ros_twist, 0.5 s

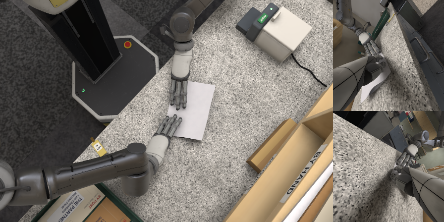R 561 -169 -12, 31 21 -93, -48 88 4, 39, tips 31 105 100, 29 155 104, 4 166 110, -19 156 105. L 450 67 -14, 36 11 -93, -39 92 -4, 37, tips 31 -107 98, 29 -155 104, 4 -166 110, -19 -156 106. Camera 623 -233 953, -15 17 -97, 75 66 -1

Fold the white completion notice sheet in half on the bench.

right_twist: {linear: {x: 0.001, y: 0.000, z: 0.007}, angular: {x: 0.00, y: 0.00, z: 0.00}}
right_gripper: {position: 0.044}
right_thumb: {thumb_x: 0.000, thumb_y: -0.004, thumb_z: 0.004}
right_index: {index_x: 0.000, index_y: 0.000, index_z: 0.000}
right_middle: {middle_x: 0.000, middle_y: 0.000, middle_z: 0.000}
right_ring: {ring_x: 0.000, ring_y: 0.000, ring_z: 0.000}
left_twist: {linear: {x: 0.001, y: -0.001, z: 0.006}, angular: {x: 0.00, y: 0.00, z: 0.00}}
left_gripper: {position: 0.041}
left_thumb: {thumb_x: 0.000, thumb_y: 0.004, thumb_z: 0.004}
left_index: {index_x: 0.000, index_y: 0.000, index_z: 0.000}
left_middle: {middle_x: 0.000, middle_y: 0.000, middle_z: 0.000}
left_ring: {ring_x: 0.000, ring_y: 0.000, ring_z: 0.000}
